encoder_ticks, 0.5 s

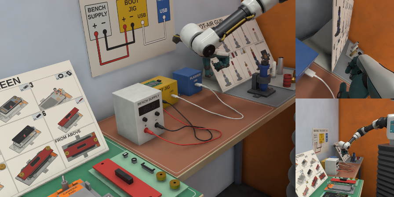R joints -33 72 96 47 -101 155, 152 -645 103, -13 -9 -99, -80 -57 16, 14, tips 17 27 106, 17 68 108, 6 43 74, -10 40 66, -21 40 59. Torso joints 439. Base. Camera 481 454 514, -5 -92 -40, -99 10 -9
1675,2865,3139,2585,900,3811,14,17,27,106,17,68,108,6,43,74,-10,40,66,-21,40,59,439,0,0,2048

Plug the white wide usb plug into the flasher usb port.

done
